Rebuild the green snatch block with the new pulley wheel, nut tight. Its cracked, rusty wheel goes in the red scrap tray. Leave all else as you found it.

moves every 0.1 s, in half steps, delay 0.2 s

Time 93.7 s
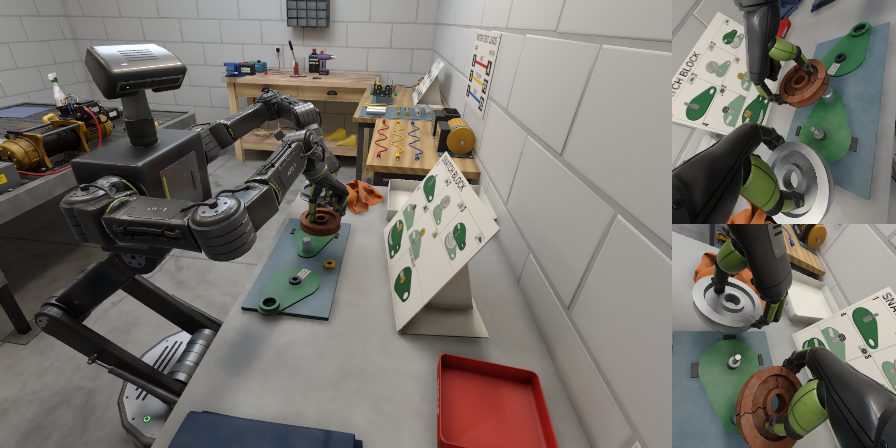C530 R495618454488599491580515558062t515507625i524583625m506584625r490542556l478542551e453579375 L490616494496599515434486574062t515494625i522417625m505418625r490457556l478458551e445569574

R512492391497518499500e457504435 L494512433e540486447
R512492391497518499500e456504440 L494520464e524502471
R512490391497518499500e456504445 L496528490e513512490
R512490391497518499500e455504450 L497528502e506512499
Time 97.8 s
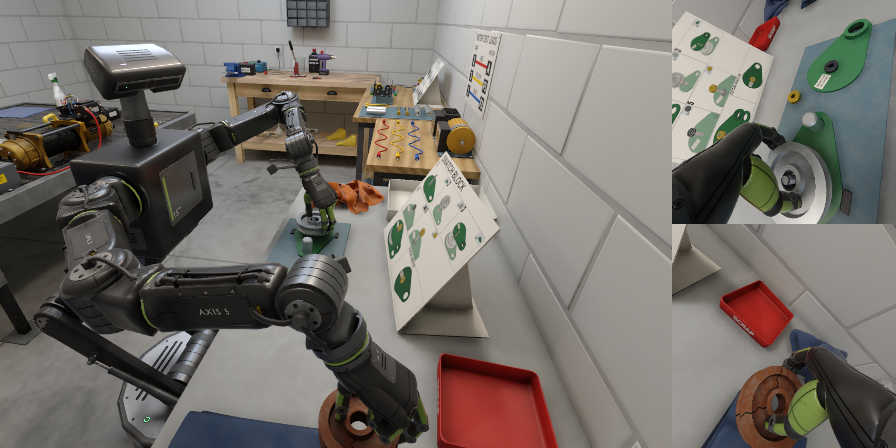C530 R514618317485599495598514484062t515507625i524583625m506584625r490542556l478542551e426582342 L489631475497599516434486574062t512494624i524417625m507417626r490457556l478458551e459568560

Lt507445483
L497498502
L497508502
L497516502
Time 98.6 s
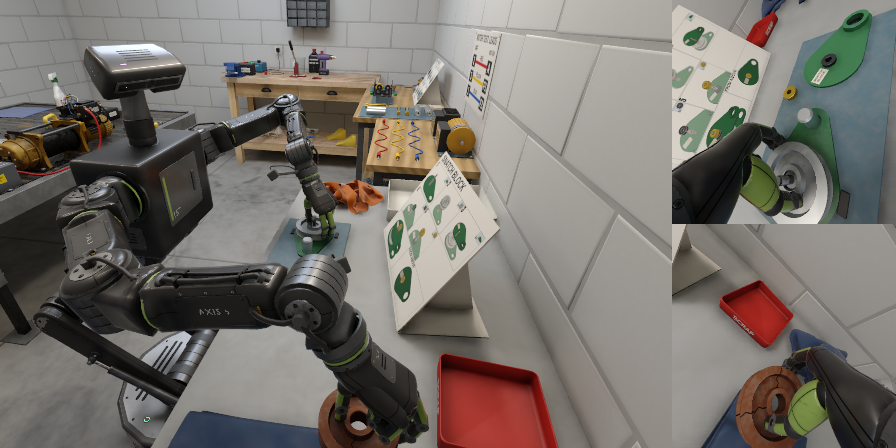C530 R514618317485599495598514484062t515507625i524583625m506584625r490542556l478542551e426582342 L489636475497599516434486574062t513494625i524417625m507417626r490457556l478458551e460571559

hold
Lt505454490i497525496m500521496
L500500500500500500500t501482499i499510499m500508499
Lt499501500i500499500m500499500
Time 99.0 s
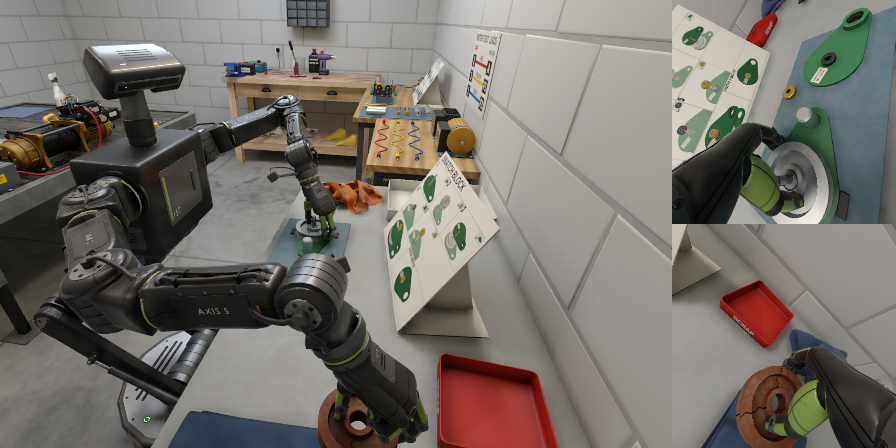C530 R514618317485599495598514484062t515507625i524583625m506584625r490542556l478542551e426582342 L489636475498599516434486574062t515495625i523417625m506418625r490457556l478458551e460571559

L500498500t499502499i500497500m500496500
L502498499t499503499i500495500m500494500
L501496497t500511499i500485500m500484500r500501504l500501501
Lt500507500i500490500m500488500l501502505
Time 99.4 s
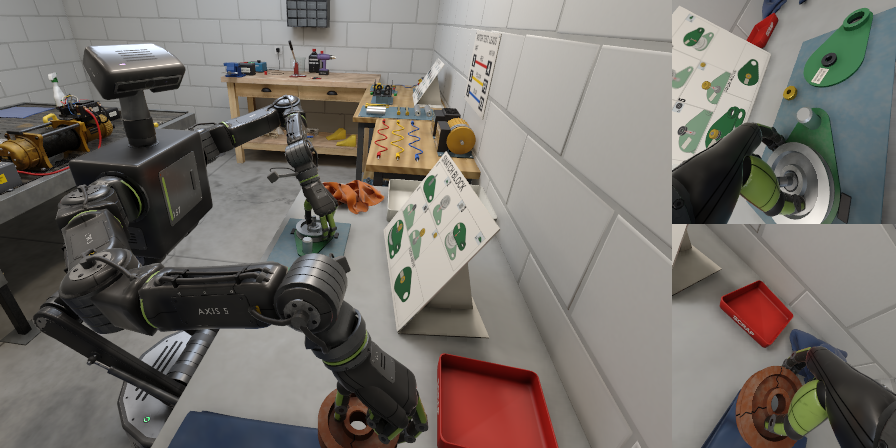C530 R514618317485599495598514484062t515507625i524583625m506584625r490542556l478542551e426582342 L490636474498599516434487574067t515499624i523416625m506417625r490457556l478458551e460571559

L498494501t501502500i500496500m500495500r501503504l500502504e501492497
L498478504t500495501m500502500r500501505l501502504e496482498
L498456504r500501505l501501504
L501444506498498501500t500496501i500501500r500499503l501500504
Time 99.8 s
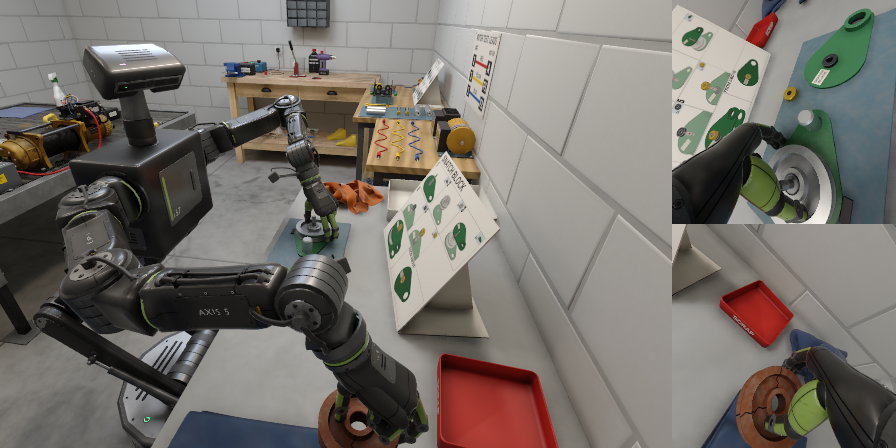C530 R514618317485599495598514484062t515507625i524583625m506584625r490542556l478542551e426582342 L490636473498599516434486574087t515507624i524404625m506403626r490459560l478460555e460571558

L507442512497494499500t500498500r500500502
L525450525494484499500
L543462539492474498500
L551470548489470497500
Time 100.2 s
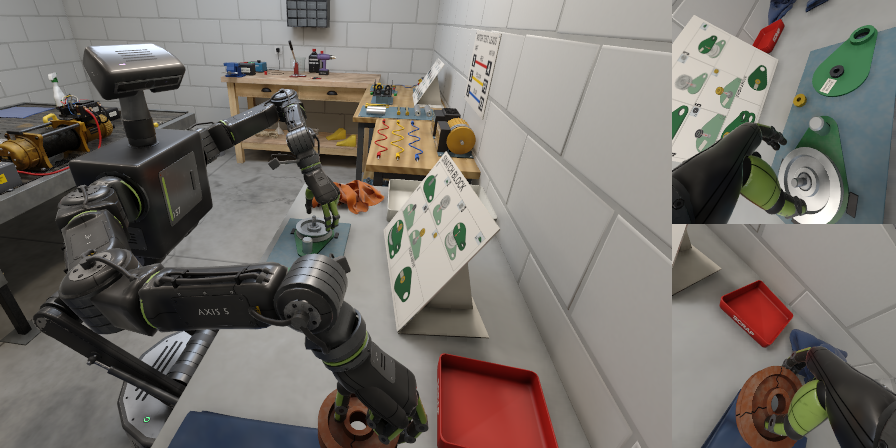C530 R514618317485599495598514483062t515507625i524583625m506584625r490542556l478542551e426582342 L491626474497599515432487573080t515501625i523406625m506406626r490459565l479461559e458566560

L554474549488468496500
L554474549490466495500
L550476547490468495500e487496513
L543478539492474495500
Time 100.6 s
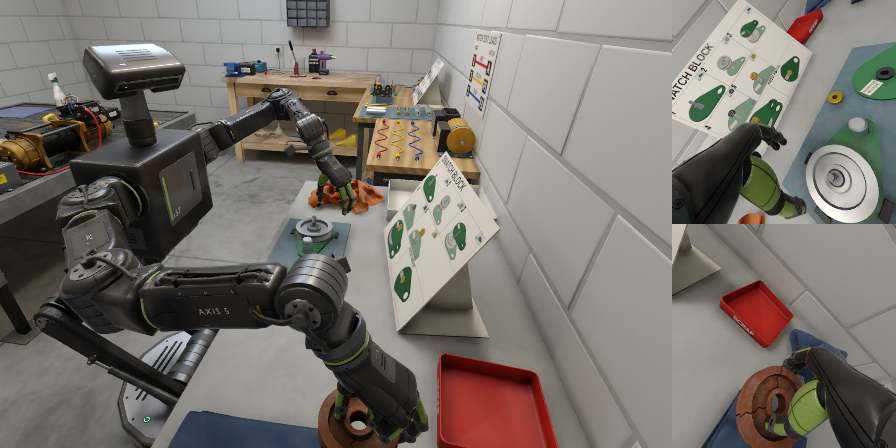C530 R514618317485599495598514483062t515507625i524583625m506584625r490542556l478542551e426582342 L502619483497600507418493557080t515501624i523406625m506406626r490460566l479461559e454567565

L533482531494480494500
L517490520496488498500
hold
hold
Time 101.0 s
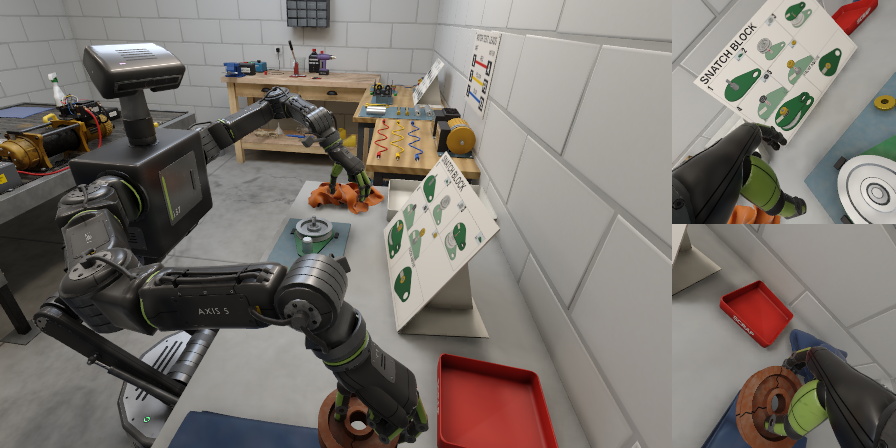C530 R514618317485599495598514484062t515507625i524583625m506584625r490542556l478542551e426582342 L511615491499600500408499540080t515501624i523406625m506406626r490460566l479461559e451567568

hold
hold
B503498505
Rt504557481m500471492r500501500 B511493518
B522487536
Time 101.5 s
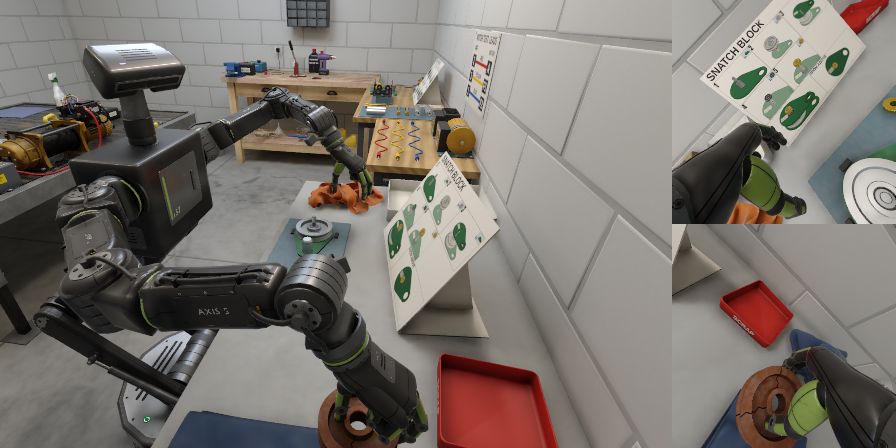C530 R514618317485599495598514484062t515507625i524583625m506584625r490542556l478542551e426582342 L512614492499600500408500538080t515501624i523406625m506406626r490460566l479461559e451567568

B532482551
B539479559
B539479559
B534482552
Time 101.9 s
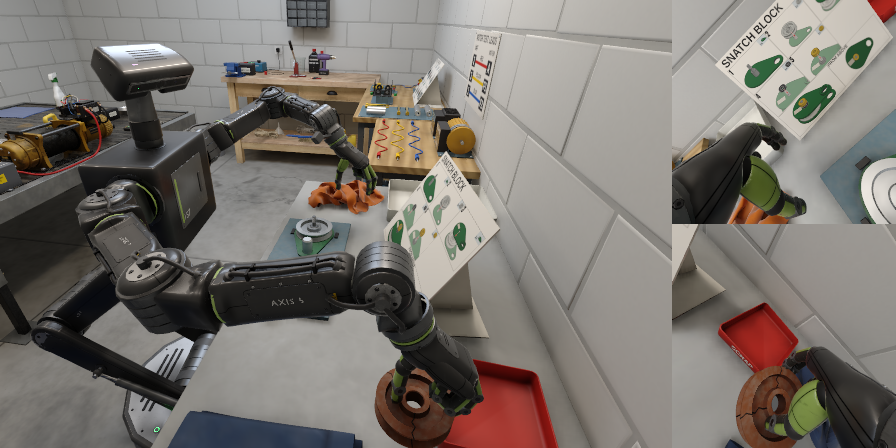C530 R539618327486599493599513495062t514507625i524583625m506584625r490543556l478542551e445582341 L517614500500600500404500527080t515501624i523406625m506406626r490460566l479461559e448567568

B525487539
B513493521
hold
hold
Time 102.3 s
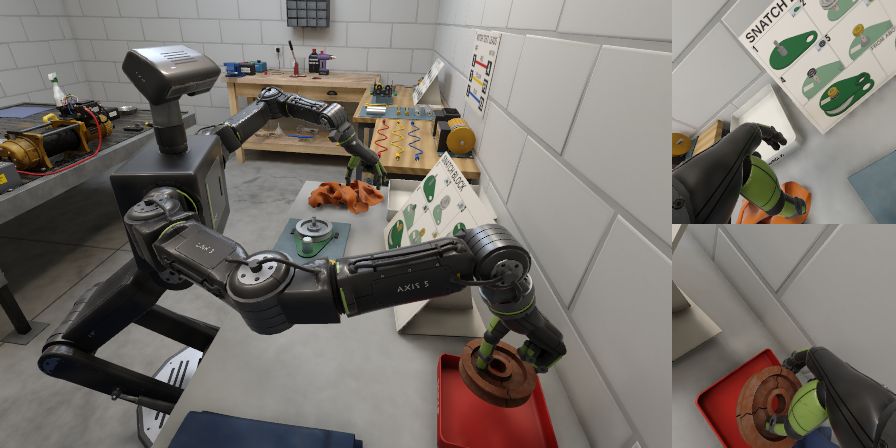C530 R570619342487599491599514509062t514507625i525583625m506584625r490543556l478542551e477582343 L524615510499600500401499513080t515501624i523406625m506406626r490460566l479461559e444567569

hold
hold
hold
hold
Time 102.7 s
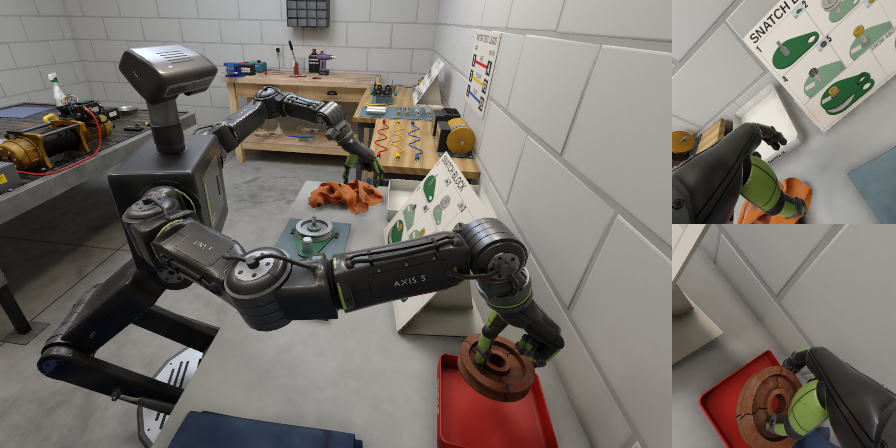C530 R569617342488599491599513509062t514507625i525583625m506584625r490543556l478542551e478582343 L522614511500600500401500513080t515501624i523406625m506406626r490460566l479461559e443567569

hold
R494488502
hold
Rt506557481
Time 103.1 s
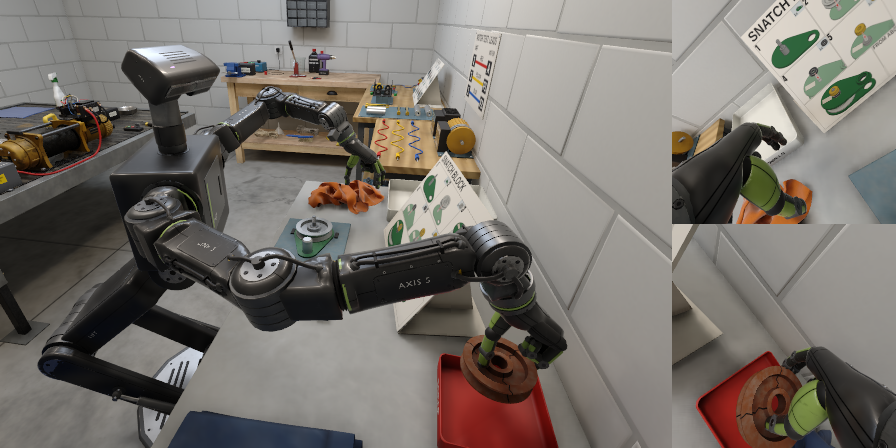C530 R570618342487599491599514509062t514507625i525583625m506584625r490543556l478542551e479582343 L523614510499600500401499513080t515501624i523406625m506406626r490460566l479461559e444567569

R496504499
R491524490
R488542483498500499500
R490554482
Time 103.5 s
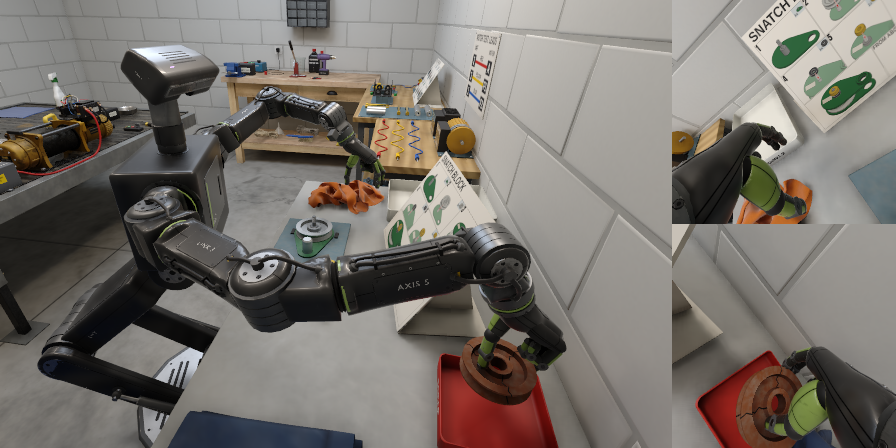C530 R569620342487599491599514509062t514507625i525583625m506584625r490543556l478542551e479582343 L523614511499600500401499513080t515501624i523406625m506406626r490460566l479461559e444567569

R492556488
R495552497500502500500
R496540501
R497526503
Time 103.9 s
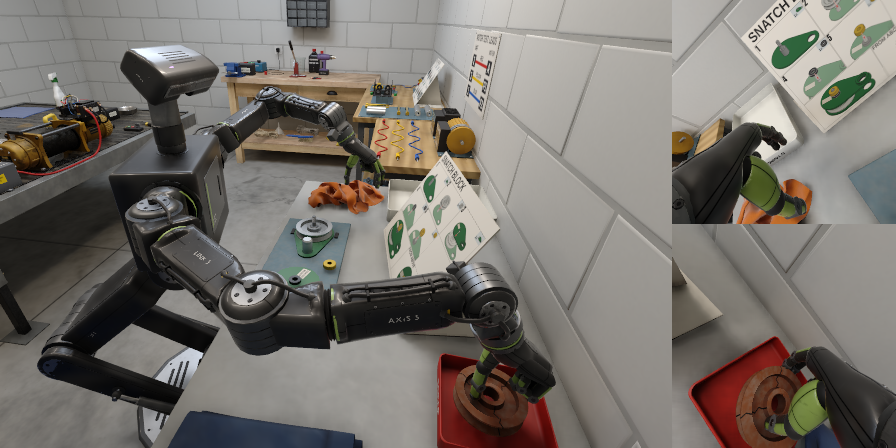C530 R568633338488599491599513509062t514507625i525583625m506584625r490543556l478542551e476588339 L523614510499600500401499513080t515501624i523406625m506406626r490460566l479461559e444567569

R497516503
R497510503
R498504501
Rt507557480
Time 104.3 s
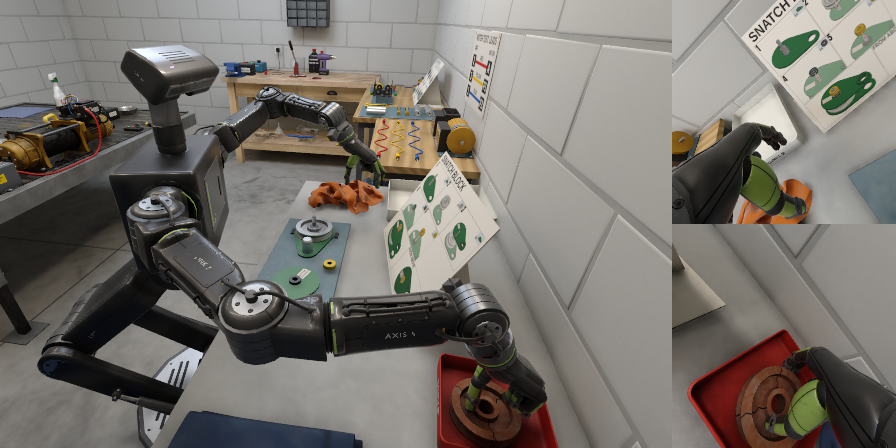C530 R568641338488599491599513509062t515506625i524583625m506583625r490543556l478542551e475592339 L523614510499600500401499513080t515501624i523406625m506406626r490460566l479461559e444567569

hold
hold
hold
R499504502t503542491i497478497m500480495
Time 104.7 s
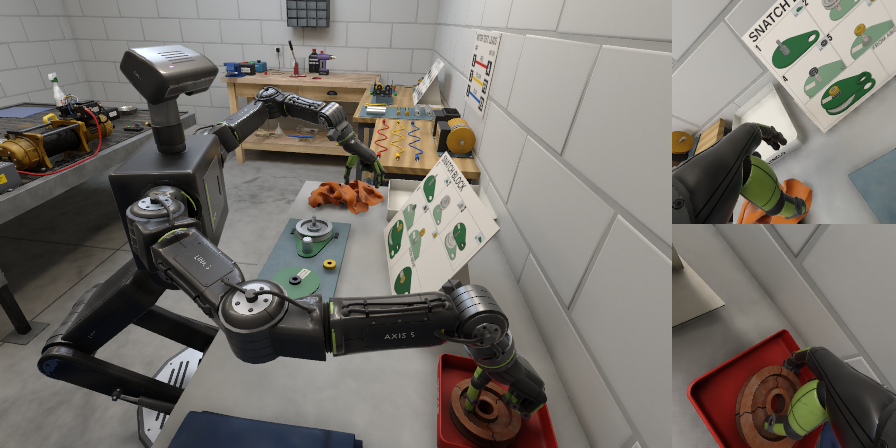C530 R568641338488599491599512509062t516506624i524583625m506583625r490543556l478542551e475593339 L523614511500600500401500513080t515501624i523406625m506406626r490460566l479461559e444567569

Rt501513500i499493500m500494499
R501502502t500499500i500501500m500501500
R502502501t500497500i500504500m500504500
R502500501t500496499i500506500m500506500
Rt500490499i500515500m500518500r500500503l500499501
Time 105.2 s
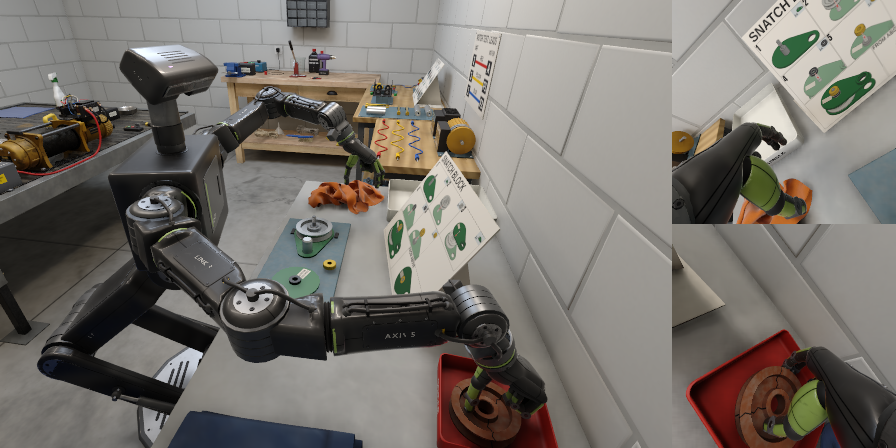C530 R568641338488599491599512509065t516503624i524583625m506583625r490543556l478542551e476593339 L523614511500600500401500513080t515501624i523406625m506406626r490460566l479461559e444567569

R501500502t500492499i500509500r500499504l501498505
R499494502t500498500i500503500m500504500r500498507l500498504
R498476501t499503501m500496500r500499504l500500504
R498452501t499504501r500500503l500499504
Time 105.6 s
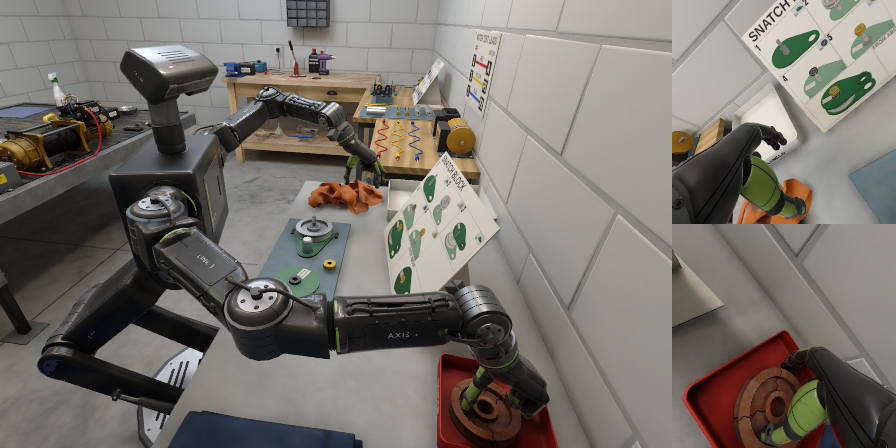C530 R569641338488599491599513509087t516494624i524596625m506598625r490543559l478541553e476593340 L523614511499600500401499513080t515501624i523406625m506406626r490460566l479461559e444567569

R496436501r500500502l501499504e502470501
R492432502t500506500i500495500m500495500r500499503e501468502
R485422505499496498500m500495500e494470494
R470422511499492498500t500505500i500495500m500495500e480474481
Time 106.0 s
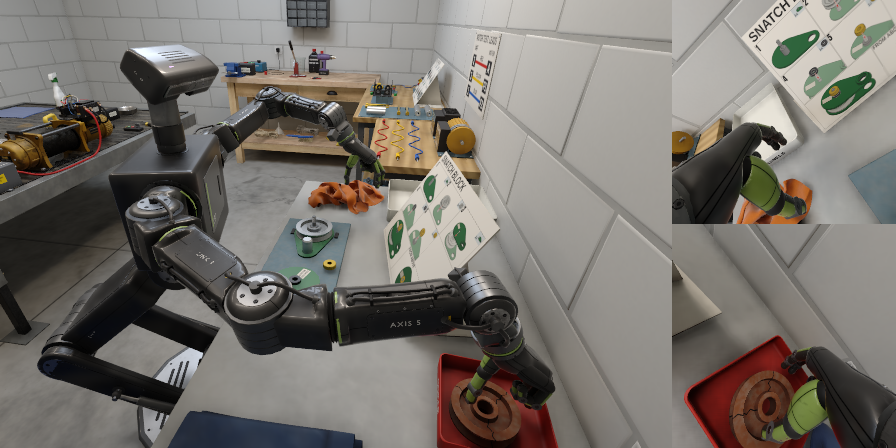C530 R569633338488599490599513509082t515498624i524595625m506595625r490541564l478539558e477589341 L523614511499600500401500513080t515501624i523406625m506406626r490460566l479461559e444566569

R445438525501484496500t500505500i500495500m500495500
R420468541503476495500t500506500i499497500m500497500
R408486549504472493500t501521499i499490500m500490499r500500498l500501498
R407492551504470493500t500506500i500496500m500496500r500499500l500501500
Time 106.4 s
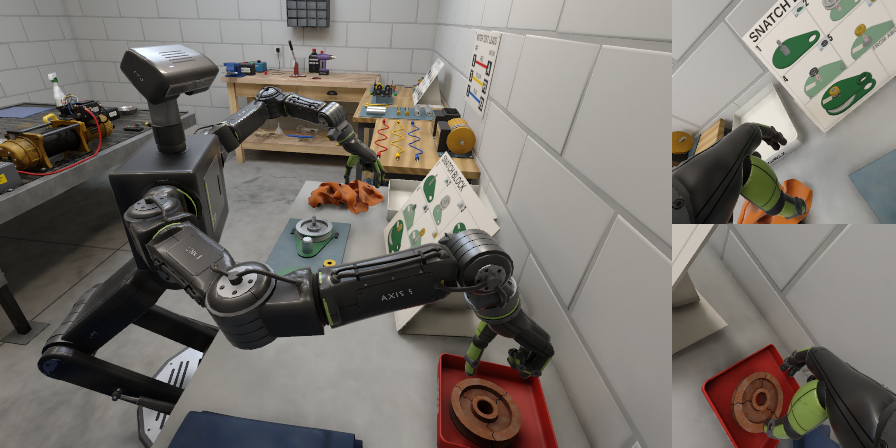C530 R563619341490599490598511515069t515504624i524588625m506588625r490541566l479539559e471584335 L523614511500600500401500513080t515501624i523406625m506406626r490460566l479461559e444567569

R407496551505470494500t500495500i500502500m500502500r500500501l500500501
R409496553505470496500
R412498556505468496500t500494500i500503500
R414498560507466496500
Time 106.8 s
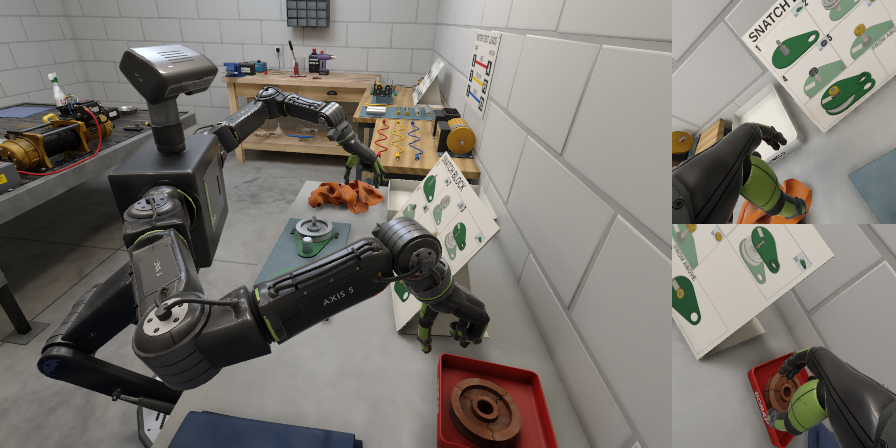C530 R543617352498600491593505536055t515513624i524583626m506583625r490540566l479539559e455587324 L523614511499600500401500513080t515501624i523406625m506406626r490460566l479461559e444567569

R417498563507466496500
R422498568507466496500
R430498572507464496500
R437498574510462497500
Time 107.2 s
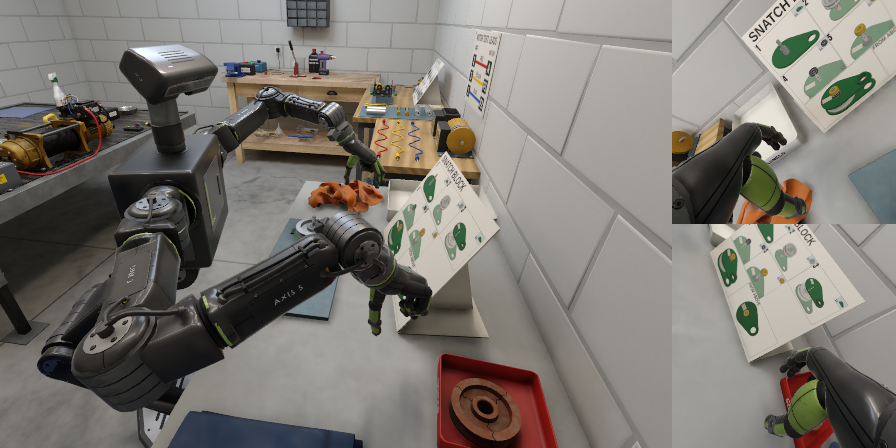C530 R525617365503600495582500557063t515508624i523586626m506586625r490540566l479539560e442588318 L523614511499600500401499513080t515501624i523406625m506406626r490460566l479461559e444567568

R445498575510464497500
R454498577510464497500
R461498579510464497500
R468500579508464500500
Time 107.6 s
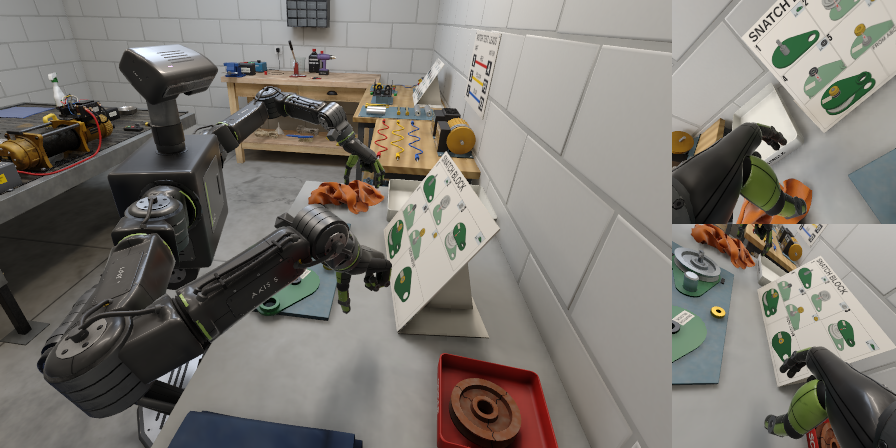C530 R512617381507600502564494577064t515508624i523586626m506586625r490540566l479539560e437588317 L523614511499600500401500513080t515501624i523406625m506406626r490460566l479461559e444567568

R470500580508464500500e537498512 Le500502500
R469498578510466499500
R474496564508472500500
R479500548506480500500
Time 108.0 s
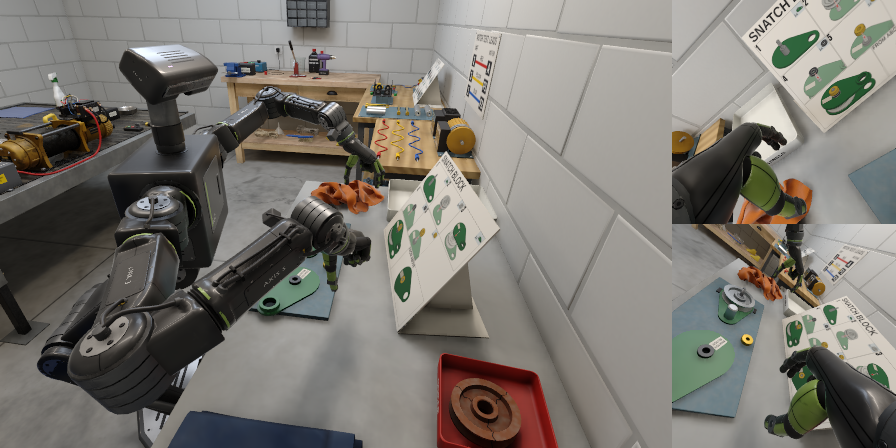C530 R505617396506599509544489589064t515508624i523586626m506586625r490540566l479539560e443588319 L523614511500600500401500513080t515501624i523406625m506406626r490460566l479461559e444567568

R489500526504490501500
R496498507502496499500
hold
hold
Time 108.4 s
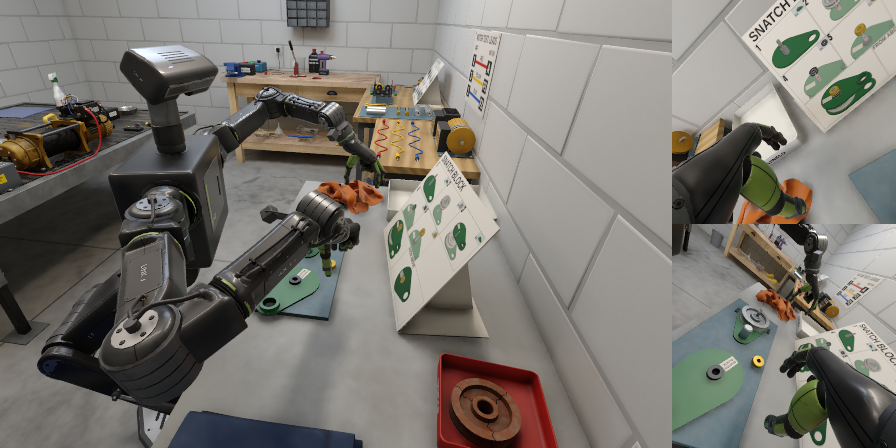C530 R500617409504599516527484595064t515508624i523586626m506586625r490540566l479539560e449588321 L523614511499600500401500513080t515501624i523406625m506406626r490460566l479461559e444567568

R498498501
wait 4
R499498502
hold
hold
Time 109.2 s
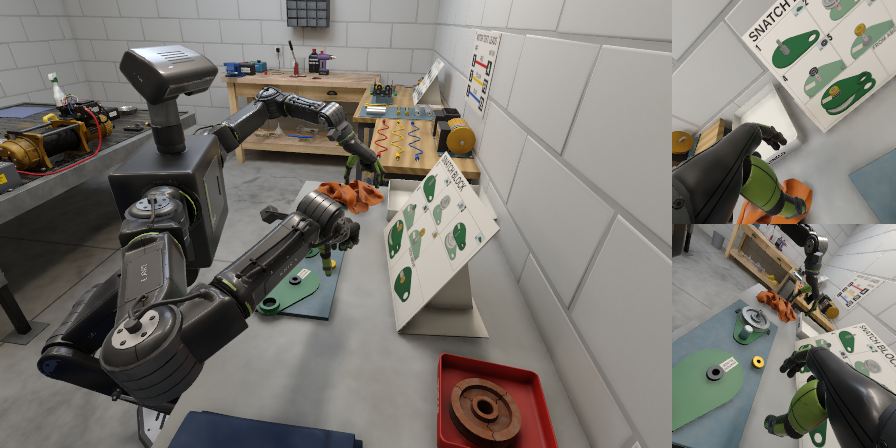C530 R500617409505599516526483595064t515508624i523586626m506586625r490540566l479539560e449588321 L523614511499600500401500513080t515501624i523406625m506406626r490460566l479461559e444567568

hold
B497502495
B489507482
B478514464
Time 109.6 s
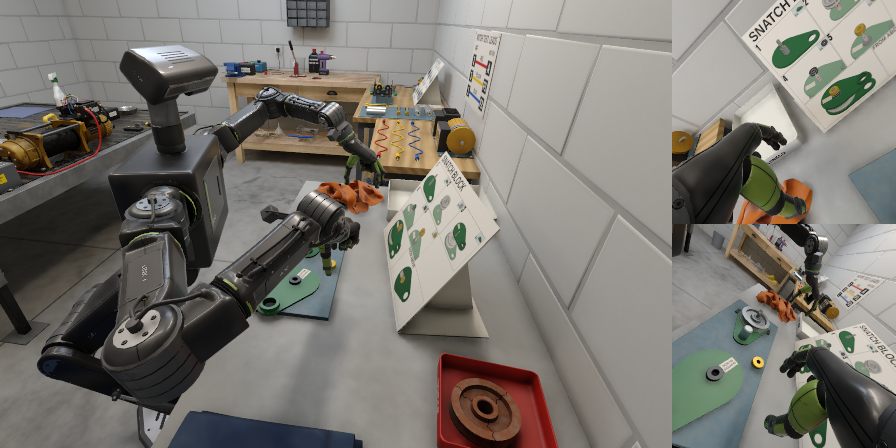C530 R500617409505599516526483595064t515508624i523586626m506586625r490540566l479539560e449588321 L523614511499600500401500513080t515501624i523406625m506406626r490460566l479461559e444567568

B469521449
B464524441
B463524441
B467522447
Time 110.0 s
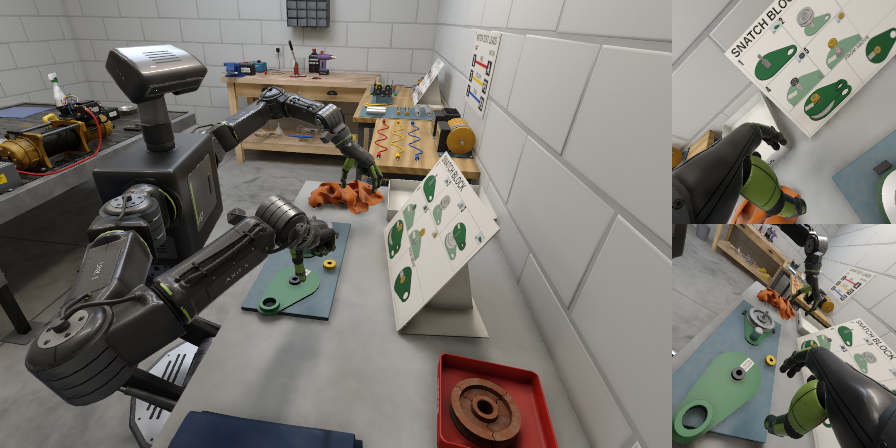C530 R484617403506599515537483591064t515508624i523586626m506586625r490540566l479539560e428588321 L518614501499600500403500525080t515501624i523406625m506406626r490460566l479461559e446567569

B476516461
R507502500 B488508479
hold
hold
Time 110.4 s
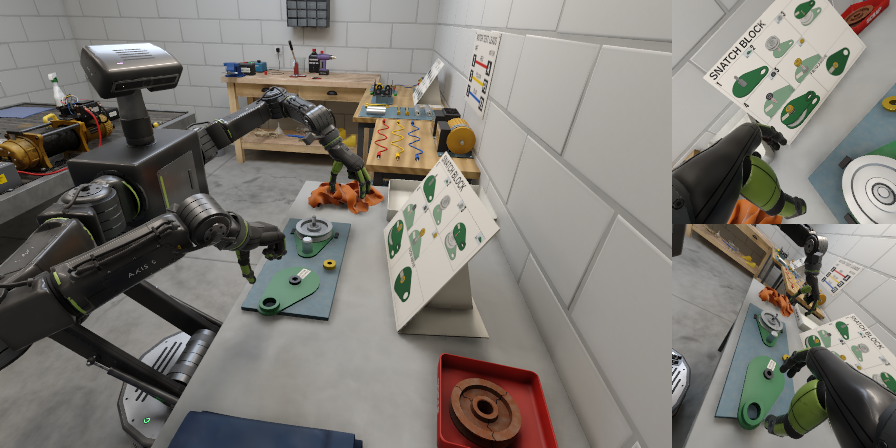C530 R464616400509599514549483586064t515508624i523586626m506586625r490540566l479539560e394588327 L511614493500600500407500538080t515501624i523406625m506406626r490460566l479461559e451567568

hold
hold
hold
hold
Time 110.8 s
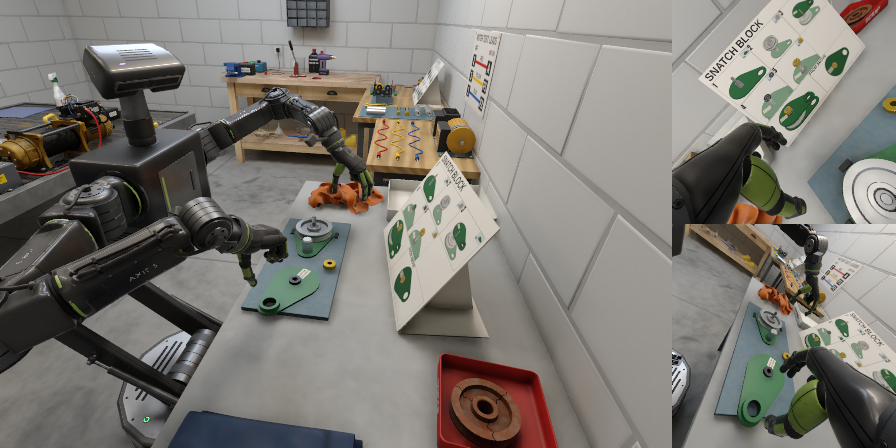C530 R465617399508599514550483585064t515508624i523586626m506586625r490540566l479539560e392588327 L512615491499600500408499539080t515501624i523406625m506406626r490460566l479461559e451567568

hold
hold
R500516500
R500536500 L498498501
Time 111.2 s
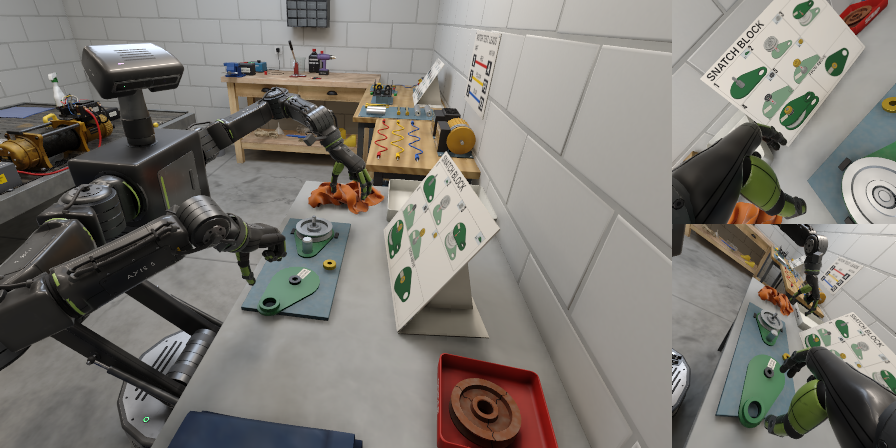C530 R464617399509599514550483585064t515508624i523586626m506586625r490540566l479539560e392588327 L512614492499600500408500538080t515501624i523406625m506406626r490460566l479461559e451567568

R501552497
R501558497
R502550499500500500500
R500534500
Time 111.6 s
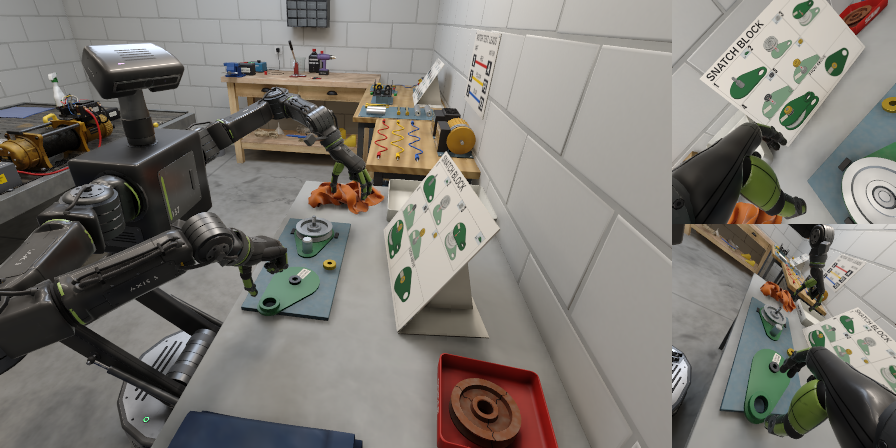C530 R464625399509599514550483585064t515508624i523586626m506586625r490540566l479539560e391590327 L512614492499600500408500539080t515501624i523406625m506406626r490460566l479461559e451567568

R500516500
hold
hold
hold
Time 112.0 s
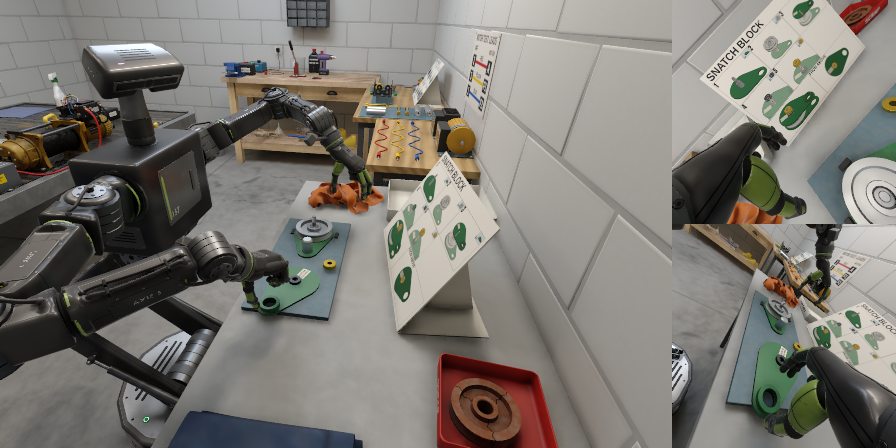C530 R465632399508599514550484585064t515508624i523586626m506586625r490540566l479539560e390592327 L512614492499600500408500539080t515501624i523406625m506406626r490460566l479461559e451567568

hold
R498516501
R497532502
R497534502
R498528501
R498522501
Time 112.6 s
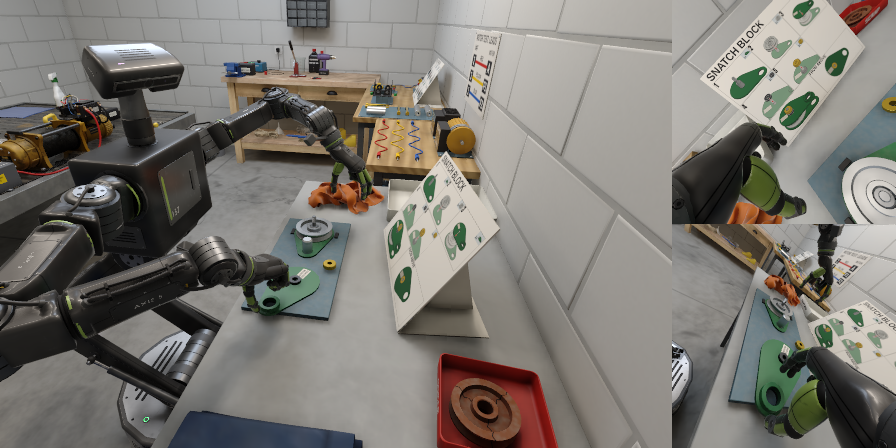C530 R464636399508599514550484585064t515508624i523586626m506586625r490540566l479539560e390593327 L512614492499600500408500538080t515501624i523406625m506406626r490460566l479461559e451567568

R498518501t500505500i500496500m500495500
R500510500502500499500
R499504498503500498500t500501500i500501500m500499500
R496504498t500510500i500495500m500495500r500500499l500500499
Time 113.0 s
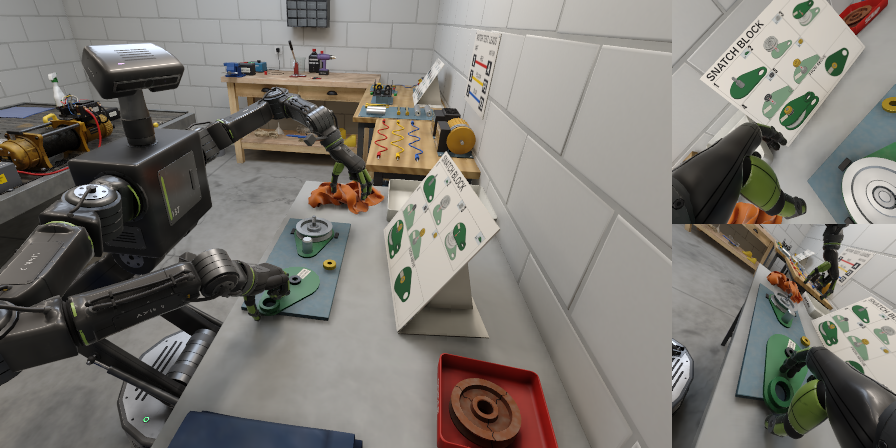C530 R464641399508599514550484585062t515509624i523585626m506585625r490540566l479539560e390594327 L512614492499600500408500538080t515501624i523406625m506406626r490460566l479461559e451567568

Rt501521497i499489499m500490498r500500497l501500497
Rt502531493i499484498m500484497
Rt503533491i499483498m499485497r500500497l501500497
Rt505545481i498476495m499479493r500500497
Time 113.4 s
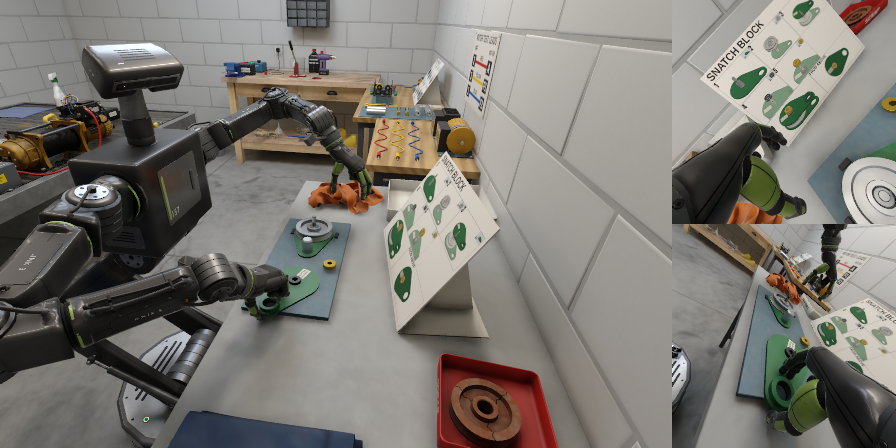C530 R464641398510598516550481585051t515515625i523582625m506581624r490540565l479539559e389594327 L512614492499600500408500539080t515501624i523406625m506406626r490460566l479461559e451567568

Rt505546480i498477495m499477492r500500497l500500498
Rt505550477i498471493m500470490r500500497l500500498
Ri498470492m500470489r500500497l500501498
Rl500501498
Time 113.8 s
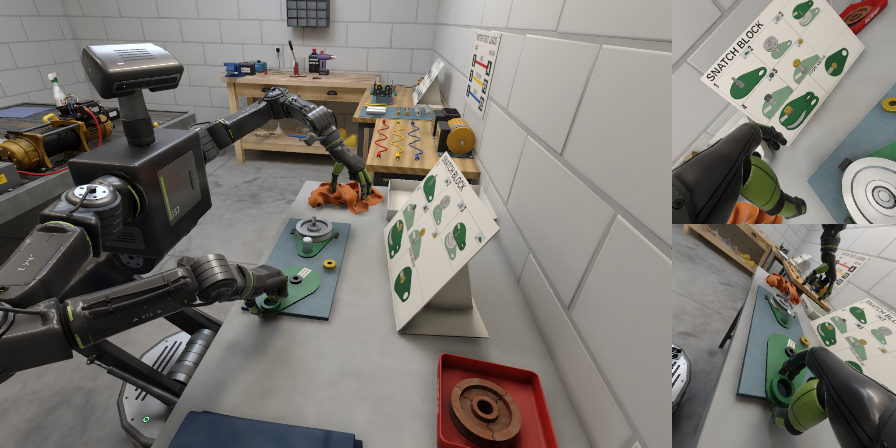C530 R464641398510598516550481585043t516521624i523579625m505579624r490540561l479539555e389594327 L512614492499600500408500539080t515501624i523406625m506406626r490460566l479461559e451567568

Rt505550476i497472493r500501498l500501498
R497504499500498500500t505549477i497473493m499472490l500501498
R497496499502498499500t504547479i498475494m499473490r499501498
R497488499502500499500t504545481i498476494m499474491r499501499l500501499
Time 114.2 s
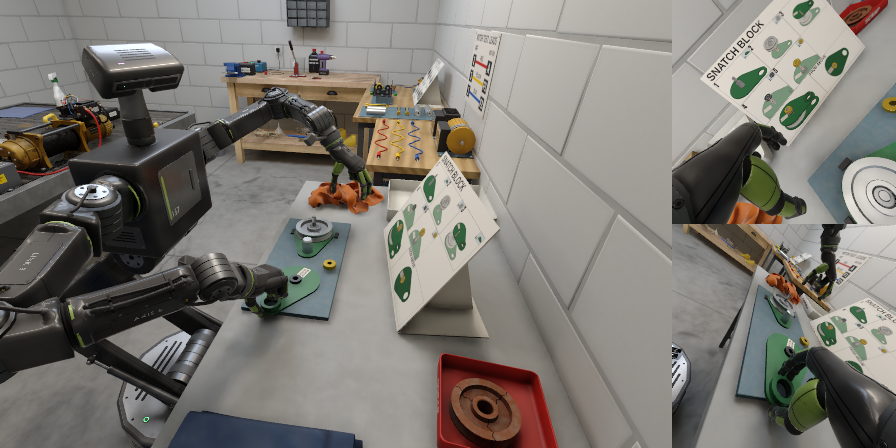C530 R464641399510598516550481584042t516520624i524577625m507578625r490540558l479540553e389594327 L512614492499600500408500538080t515501624i523406625m506406626r490460566l479461559e451567568

R498480501503500498500t503543482
R498474501t503543483i497478495m499475492r500502499
R498480501502500496500t504542483
Rt505541484m499475491
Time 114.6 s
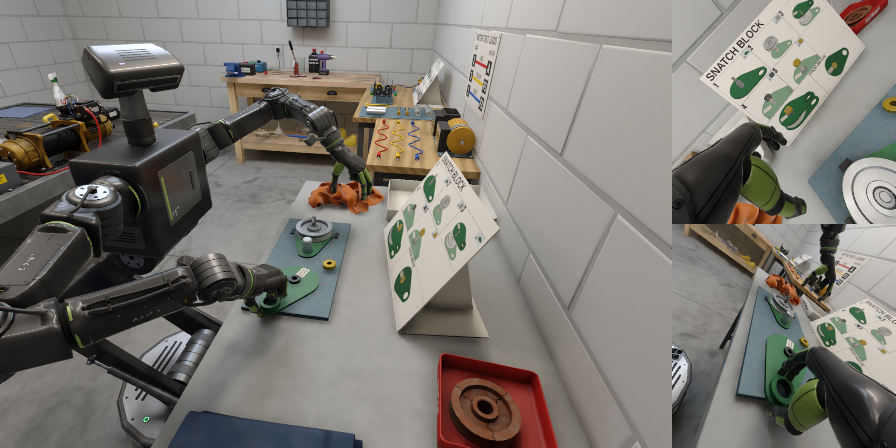C530 R464640398509598517550480585043t515520624i524577625m506578625r490542557l478542551e389594327 L512614492499600500408499538080t515501624i523406625m506406626r490460566l479461559e451567568

R498488501505500497500
hold
hold
Rt504540485i498479495
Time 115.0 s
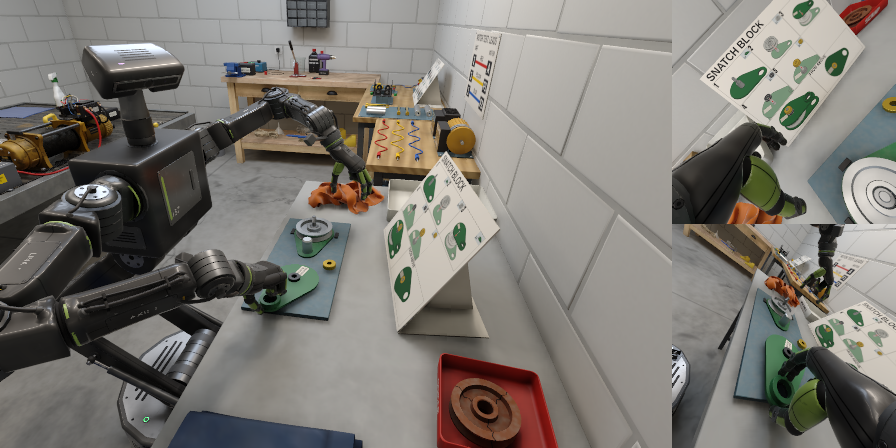C530 R464638398510598518549480585043t515520624i524577625m506578626r490543556l478542551e388593327 L512614492499600500408500539080t515501624i523406625m506406626r490460566l479461559e451567568

hold
hold
R500476504
R501458509
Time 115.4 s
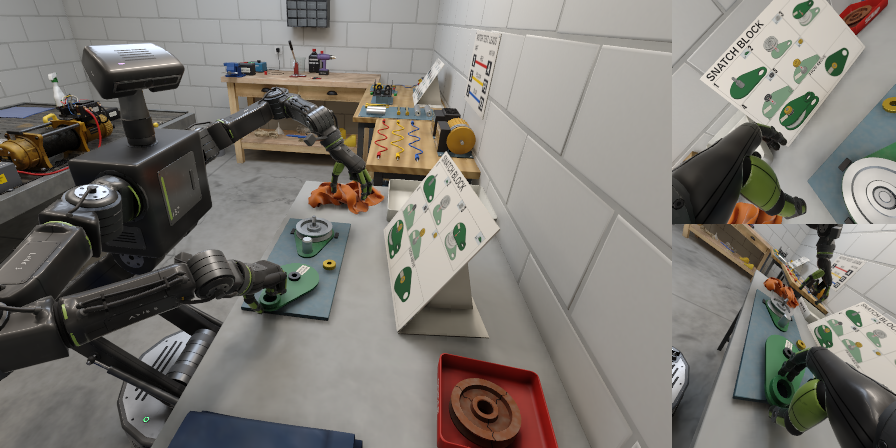C530 R464638398510598518549479584043t515520624i524577625m506578626r490543556l478542551e388593327 L512614492499600500408500539080t515501624i523406625m506406626r490460566l479461559e451567568

R501446513505500497500
R501446516
R505450527503496498500
R512456542502490499500e549490507
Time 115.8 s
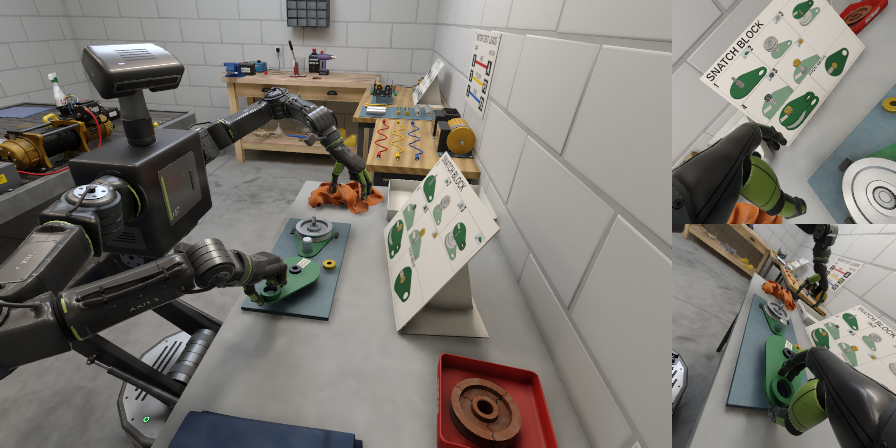C530 R465633399510598518549479584043t515520624i524577625m505578626r490543556l478542551e389592327 L512614492499600500408499538080t515501624i523406625m506406626r490460566l479461559e451567568

R518462555502488499500
R520466563503486498500
R521474567505486497500
R521480572503484498500
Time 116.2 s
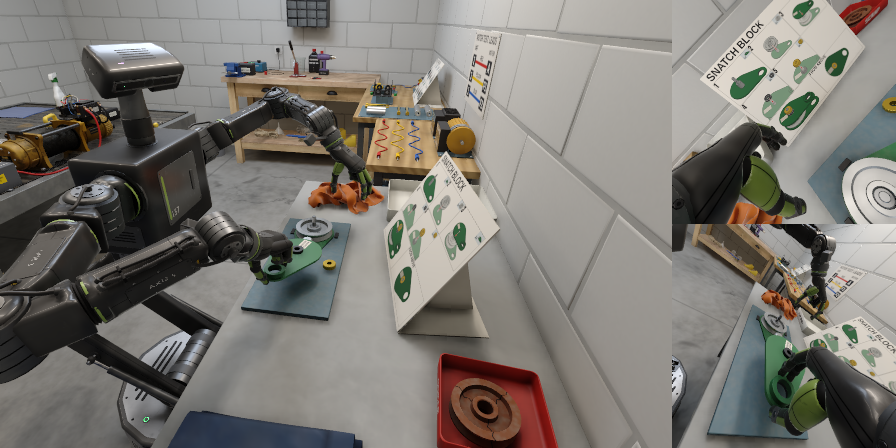C530 R467623408509598519544479587043t515520624i524577625m505578626r490543556l478542551e399591329 L512614492499600500408500538080t515501624i523406625m506406626r490460566l479461559e451567568

R523486575502484496500
R523492578504486495500e578494541
R523494578505486497500
R521494576504484500500
